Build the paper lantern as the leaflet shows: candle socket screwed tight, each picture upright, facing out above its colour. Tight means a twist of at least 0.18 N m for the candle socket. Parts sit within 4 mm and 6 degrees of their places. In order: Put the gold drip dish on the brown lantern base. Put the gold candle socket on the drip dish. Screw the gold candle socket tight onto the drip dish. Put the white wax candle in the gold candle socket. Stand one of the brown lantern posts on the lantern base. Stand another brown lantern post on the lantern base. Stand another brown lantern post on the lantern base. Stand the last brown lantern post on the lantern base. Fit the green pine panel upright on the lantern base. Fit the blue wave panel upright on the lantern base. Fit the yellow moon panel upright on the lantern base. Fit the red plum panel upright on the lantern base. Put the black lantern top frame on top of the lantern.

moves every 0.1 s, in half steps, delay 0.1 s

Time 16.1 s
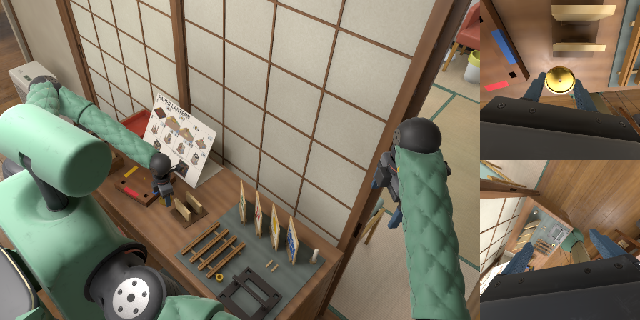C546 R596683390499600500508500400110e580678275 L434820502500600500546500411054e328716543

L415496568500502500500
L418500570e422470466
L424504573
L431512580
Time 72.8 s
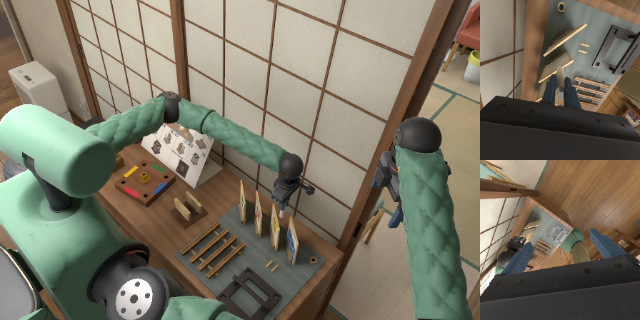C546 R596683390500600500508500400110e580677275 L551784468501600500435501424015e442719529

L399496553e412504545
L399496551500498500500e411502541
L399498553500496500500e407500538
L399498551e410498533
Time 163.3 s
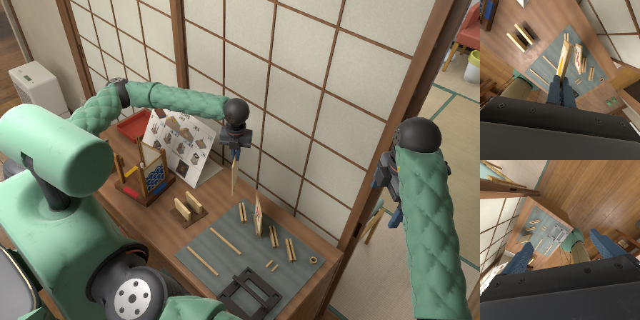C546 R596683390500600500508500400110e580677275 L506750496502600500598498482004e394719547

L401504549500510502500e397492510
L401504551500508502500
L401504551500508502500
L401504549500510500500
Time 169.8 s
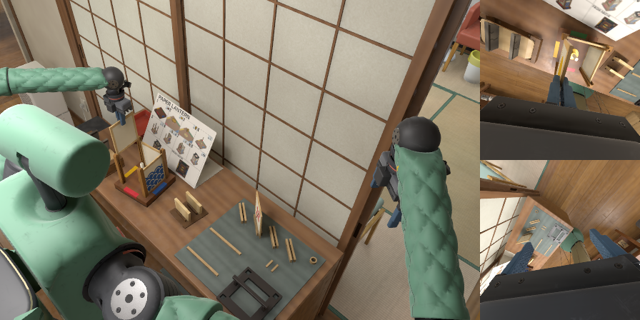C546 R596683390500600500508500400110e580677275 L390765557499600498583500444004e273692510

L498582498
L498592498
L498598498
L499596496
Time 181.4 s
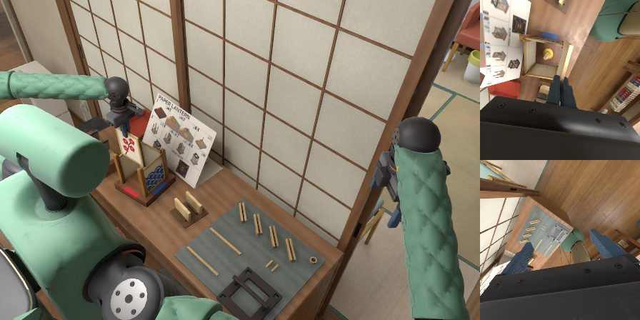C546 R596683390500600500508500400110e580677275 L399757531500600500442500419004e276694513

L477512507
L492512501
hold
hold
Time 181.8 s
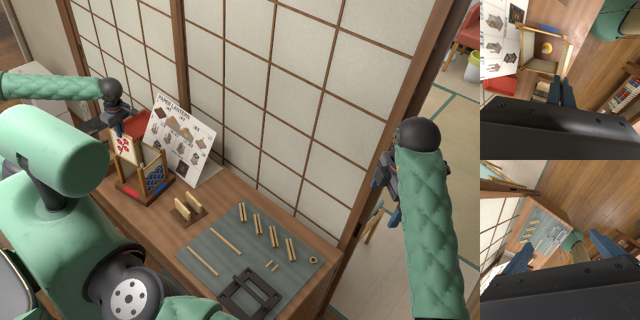C546 R596683391500600500508500400110e580677275 L394759532500600500444500417004e271692508

L498498498
hold
hold
hold
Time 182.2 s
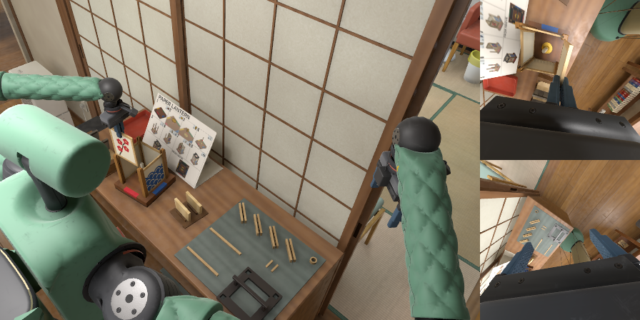C546 R596683391500600500508500400110e580677275 L394759532500600500444500417004e271692508

L503498496
L503498496500498500500
hold
hold
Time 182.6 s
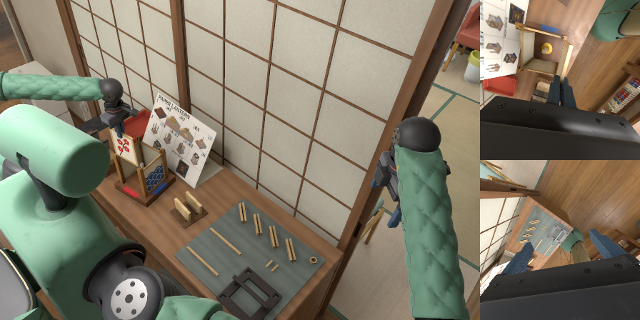C546 R596683391500600500508500400110e580677275 L395759532500600500445500417004e271692508

hold
L496502497
L496508497
L496512497502500498500
L498510498
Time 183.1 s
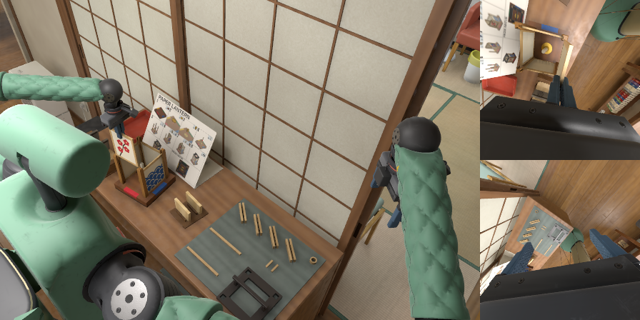C546 R596683390500600500508500400110e580677275 L394761532500600500445500417004e271692508

L498504498
hold
hold
L498498498
L498500498
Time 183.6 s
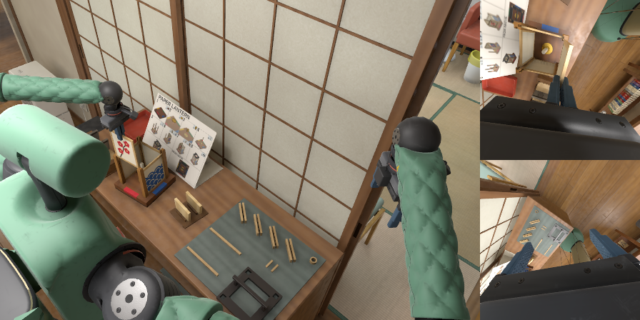C546 R596683391500600500508500400110e580677275 L394762532500600501445501417004e271692508

L498512498
L498530498
L500558500
L500580500500500502500
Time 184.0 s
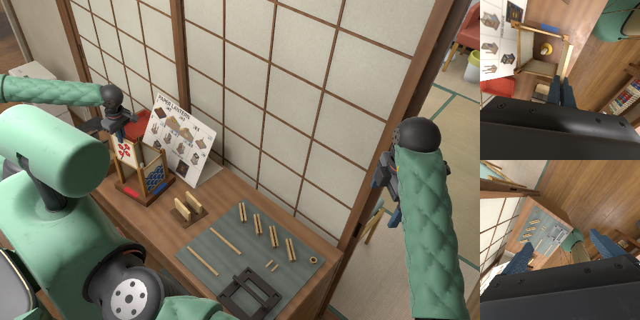C546 R596683390500600500508500400110e580677275 L394768532500600501445501417004e271692508

L498594498
L498596498
L498598498
L498592498
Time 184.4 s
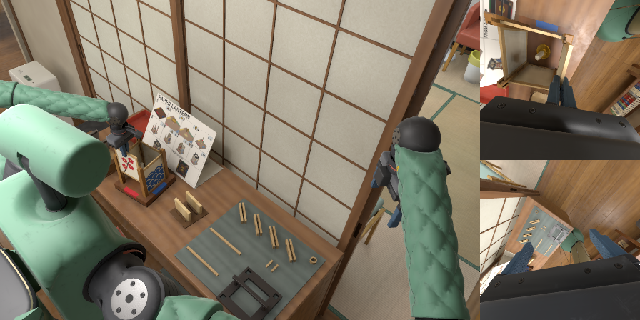C546 R596683391500600500508500400110e580677275 L395789532499600500445500417004e275695512

L499576496
L498554498500500500500
L498536498
L498522500
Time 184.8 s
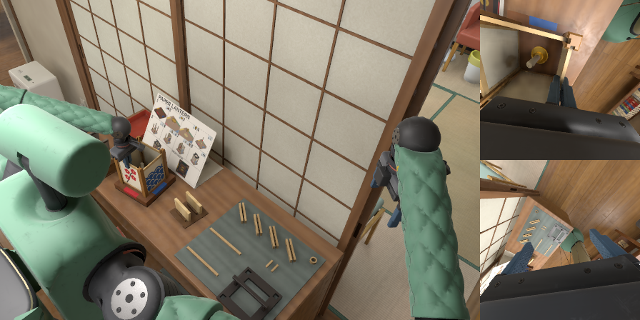C546 R596683391500600500508500400110e580677275 L394805532499600500445500417004e279700516

L498508500
L498500498
hold
hold
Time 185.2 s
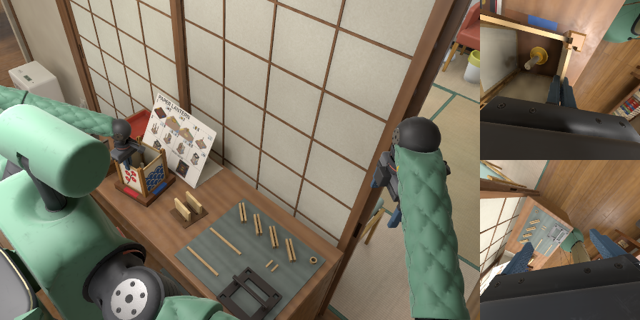C546 R596683390500600500508500400110e580677275 L394806532499600500445500417004e280701516

L500500498500500500515
hold
hold
hold
L498494498
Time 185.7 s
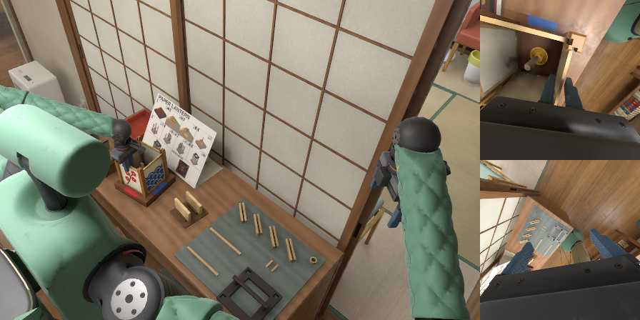C546 R596683391500600500508500400110e580677275 L395807532499600500445500417019e280701517

L498482498
L501468496500500500513
L510448487
L524436473500502500500
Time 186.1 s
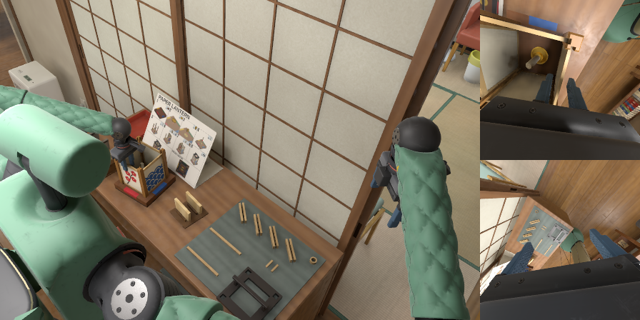C546 R596683391500600500508500400110e580677275 L395803532499600500445500417032e279700516

L541438458
L555450446500502500500e537518536
L567468433500504500500
L576486425
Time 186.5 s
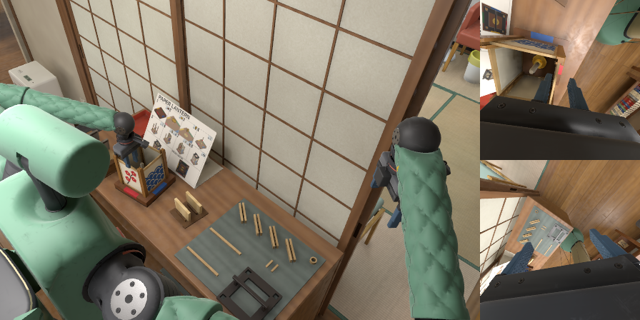C546 R596683390500600500508500400110e580677275 L403791524500600500444500417032e282701518

L577502423500504500500
L574510426
L574516425500502500500e598550558
L572520424498504500500
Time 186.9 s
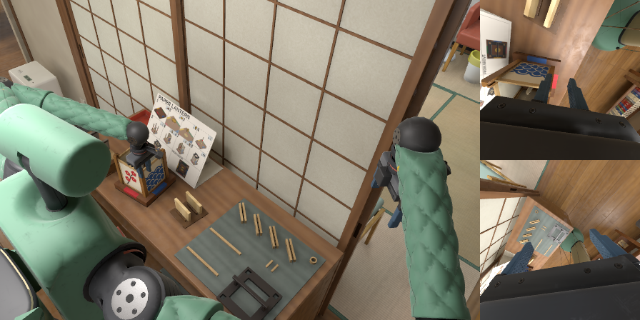C546 R596683391499600500508500400110e580677275 L420791508499600500442500419032e298710530

L572520426
L574520425500502500500
L574520426500502500500
L572522426500504500500e621556529
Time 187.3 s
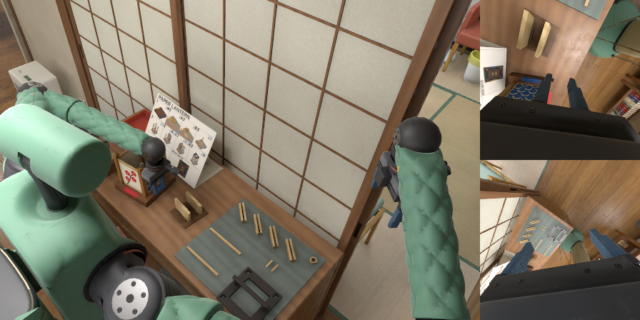C546 R596683390500600500508500400110e580677275 L436796492499600500440500420032e321722539

L572522426e624554521
L572522426500502498500e625554513
L572522428500504498500
L572520428
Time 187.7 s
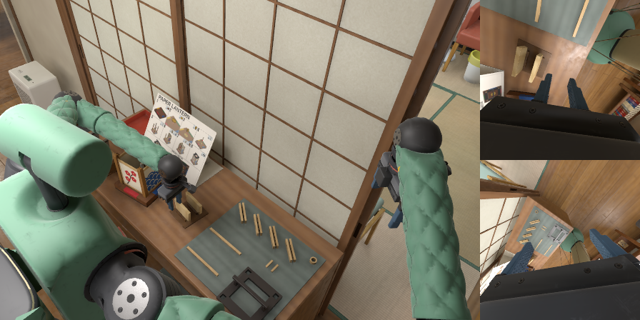C546 R596683390499600500508500400110e580677275 L453801476499600500439500421032e347734544

L570520428498502500500
L570522426498504500500
L572522426
L572520430500502498500e615538473
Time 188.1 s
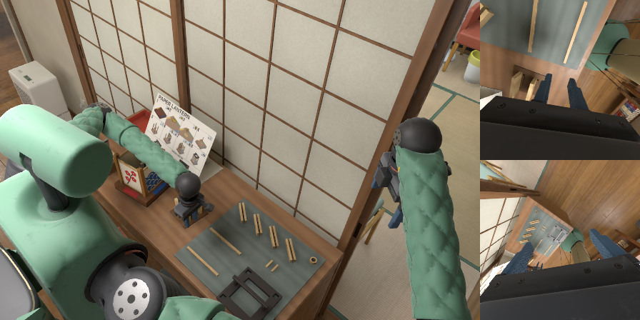C546 R596683390499600500508500400110e580677275 L469806460499600500436499423032e374746542

L572520428500502498500
L572520428500504498500
L570520428
L570520430500502500500
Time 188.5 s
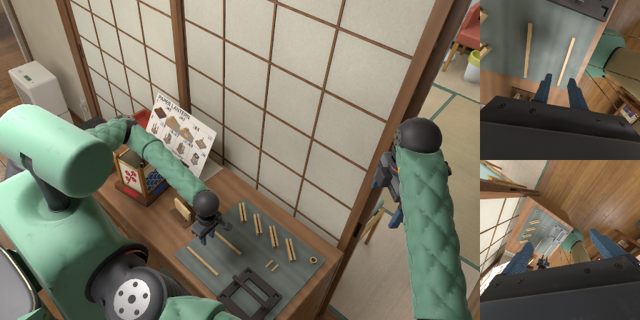C546 R596683390499600500508500400110e580677275 L486811444499600500435500424032e398755535

L570520428500502500500
L570520430500504498500
L572522428e592522443
L572522428498502498500e590518441
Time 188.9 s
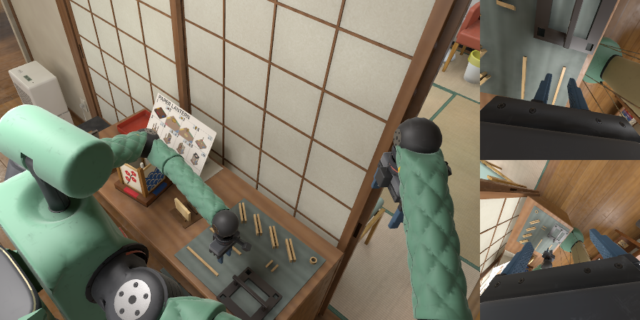C546 R596683390499600500508500400110e580677275 L502816429499600500433499426032e419762523

L570524430498504498500
L565526433
L553522445500502500500
L541520458
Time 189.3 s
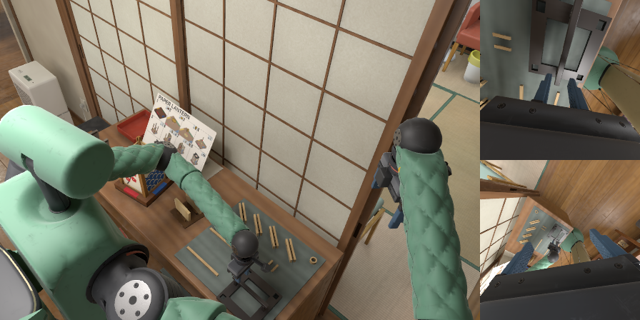C546 R596683390499600500508500400110e580677275 L518823413499600500432499427032e437766510

L524518473
L510514489
L500506498
L498500500
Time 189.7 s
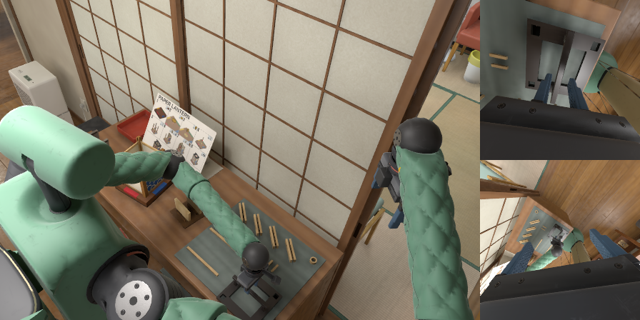C546 R596683390499600500508500400110e580677276 L524827407499600500431499427032e443769504

hold
hold
hold
hold
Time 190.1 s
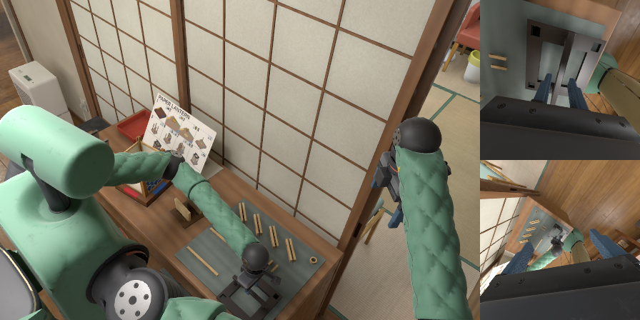C546 R596683390500600500508500400110e580677276 L524828407499600500431499427032e443769503

hold
L494496501
hold
hold
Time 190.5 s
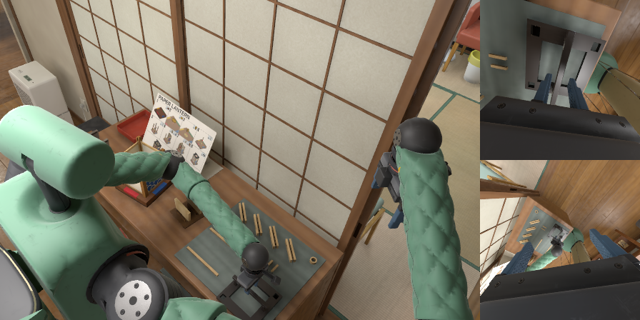C546 R596683390499600500508500400110e580677276 L524827407499600500431499427032e443769504

L498498500
hold
L498502500
L498512500
L496524499500502498500
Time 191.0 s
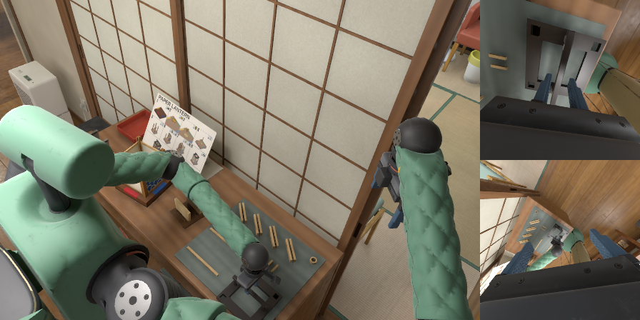C546 R596683390499600500508500400110e580677276 L524828407499600500431499427032e443769503

L496534499
L498532502502500498500
L498524500
L496512499
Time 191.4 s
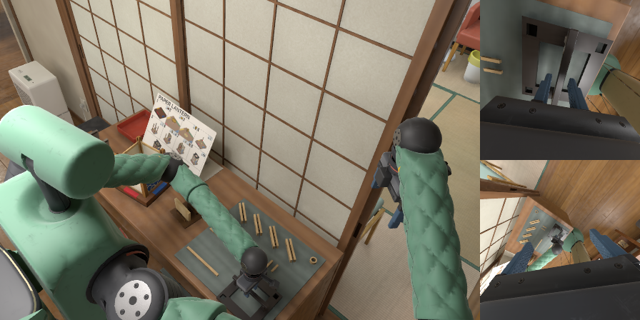C546 R596683390500600500508500400110e580677276 L524835407500600500431500428032e442772502

hold
hold
L498496500500500500468
hold
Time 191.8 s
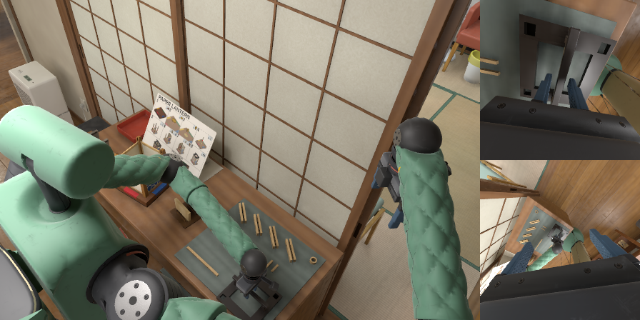C546 R596683390499600500508500400110e580677276 L524837407500600501431501428032e441773502

hold
hold
L498494500
L498482500
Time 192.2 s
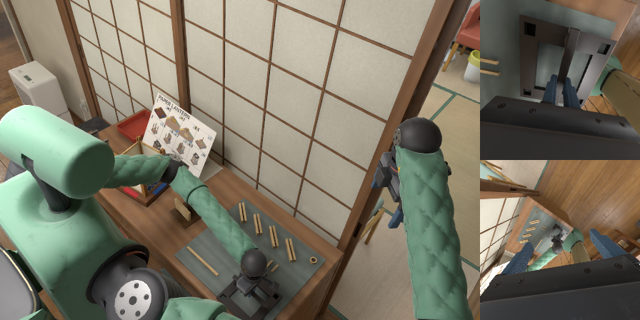C546 R596683390499600500508500400110e580677276 L524837407500600501431500428014e442773502

L493468505
L479458521
L461452541498498500500
L446450558e455470556
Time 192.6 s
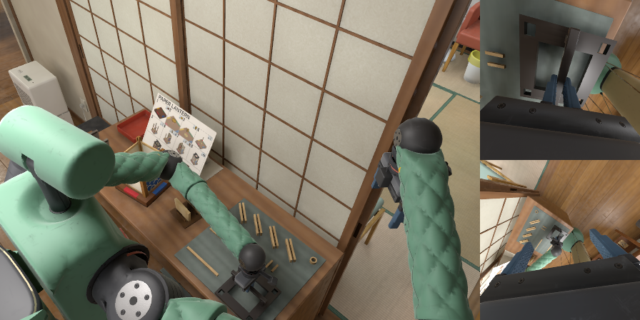C546 R596683390499600500508500400110e580677276 L521830410500600500431501428014e440770505

L439446569500498500500
L436444573502496500500
L434444575
L434444573500498500500
